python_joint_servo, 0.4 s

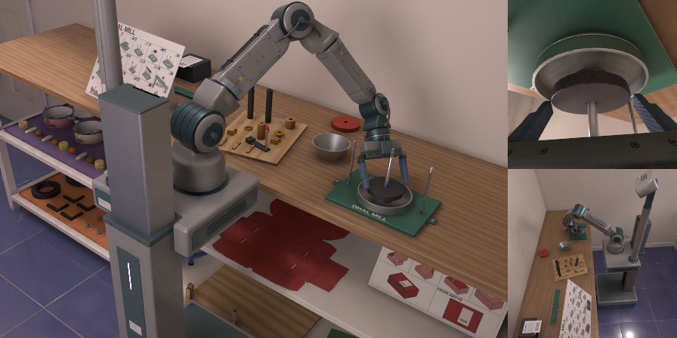R joints 9 51 -31 98 -23 45 -63, 428 -387 65, -42 -50 -76, 77 -64 0, 110. Torso joints 591. Base. Camera -876 -844 929, 69 49 -53, 60 -80 4
arm.servo_j([0.155, 0.887, -0.543, 1.709, -0.407, 0.783, -1.104])
arm.gripper.move(0.110)
torso.move(0.591)
base.move(0.000, 0.000, 0.000)

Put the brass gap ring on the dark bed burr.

arm.servo_j([0.131, 0.697, -0.553, 1.764, -0.482, 0.824, -1.227])
